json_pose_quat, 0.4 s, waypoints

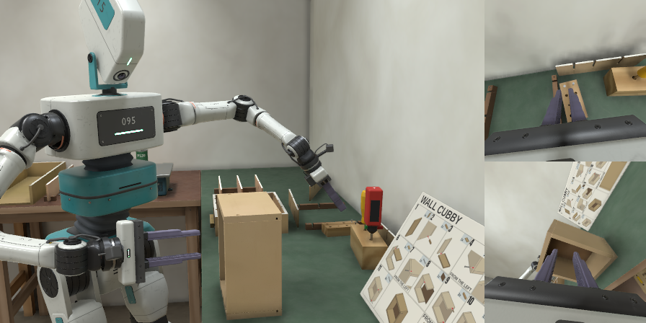R 534 -147 185, 43 90 -8, 16 -16 -97, 40. L 524 591 92, 43 38 -82, 67 -74 0, 18. Base. Camera 1258 -880 577, -61 77 -20, 79 62 -2
{"right": {"position": [0.534, -0.147, 0.185], "rotation": [0.642, -0.729, 0.085, -0.220], "gripper": 0.040}, "left": {"position": [0.524, 0.591, 0.092], "rotation": [0.106, -0.890, -0.341, -0.282], "gripper": 0.018}, "base": [0.000, 0.000, 0.000]}

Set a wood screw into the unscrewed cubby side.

{"right": {"position": [0.537, -0.145, 0.190], "rotation": [0.513, -0.782, -0.061, -0.348]}}
